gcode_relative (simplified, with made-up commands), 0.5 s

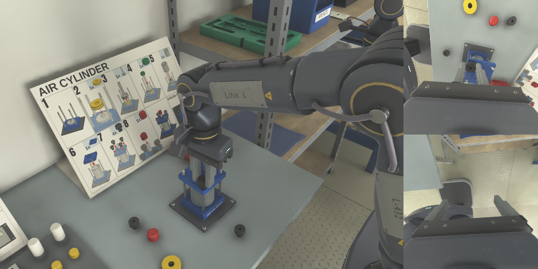R 329 -235 207, 0 0 -100, 0 -100 0, 110. L 471 224 140, 0 0 -100, 99 12 0, 23. Base. Camera 141 588 650, 53 -58 -62, -74 -67 -1

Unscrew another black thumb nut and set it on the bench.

T2 G91 G1 X0.2 Y-0.7 Z2.7 A0.0 B0.1 C26.5 S0.0
